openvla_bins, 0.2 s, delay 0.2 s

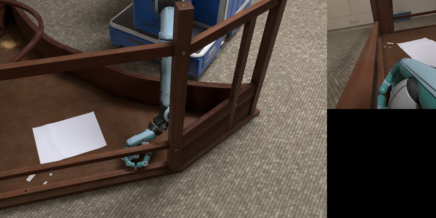R -113 234 1484, -6 100 7, -100 -6 3, 0, tips 20 43 129, 22 65 130, 8 53 75, -12 51 67, -26 50 60. Camera 1287, 2 -69 -72

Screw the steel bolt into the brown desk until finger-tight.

128 128 127 129 99 98 1 128 126 129 128 130 129 128 128 128 128 128 128 128 128 128
